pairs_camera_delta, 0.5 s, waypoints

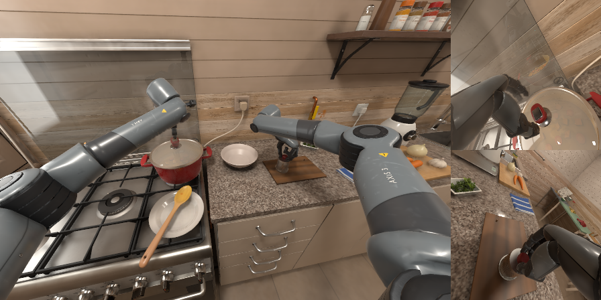R 285 29 717, -1 82 57, 92 22 -31, 15, tips 17 29 123, 25 63 124, 6 58 124, -14 42 57. L -228 -85 650, -6 76 64, 44 60 -67, 62, tips 17 -7 124, 27 -86 125, 6 -86 125, -16 -86 121. Base. Head -15 34. Camera 520, 0 -83 -56

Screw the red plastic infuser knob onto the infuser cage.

R: position x=-1 y=-1 z=-2 rotation rx=-0.5 ry=+11.1 rz=+7.2 grip=-12 thumb thumb_x=+0 thumb_y=-1 thumb_z=+0 index index_x=+0 index_y=+1 index_z=+0 middle middle_x=+0 middle_y=+1 middle_z=+0 ring ring_x=+0 ring_y=+0 ring_z=+0 | L: position x=+0 y=+0 z=+1 rotation rx=-0.1 ry=+0.0 rz=+0.0 grip=+1 thumb thumb_x=+0 thumb_y=+0 thumb_z=+0 index index_x=+0 index_y=+0 index_z=+0 middle middle_x=+0 middle_y=+0 middle_z=+0 ring ring_x=+0 ring_y=+0 ring_z=+0 | base forward=+0 left=+0 turn_left=+0.0 | head pan=+0.1 tilt=+0.0
